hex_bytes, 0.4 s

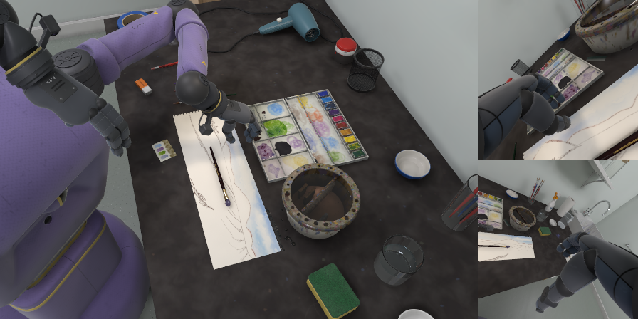R -221 483 412, 0 100 0, 88 0 -47, 83, tips 17 -11 104, 26 92 107, 7 92 107. L 12 768 643, 3 100 1, -96 3 -27, 26, tips 17 -20 106, 26 -61 107, 7 -61 107. Camera 826, 1 80 60, 100 -1 0

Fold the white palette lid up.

8028008008008007FF0008008008008008008008008008005FF6218368287F27FFB00800800800800800800800800800
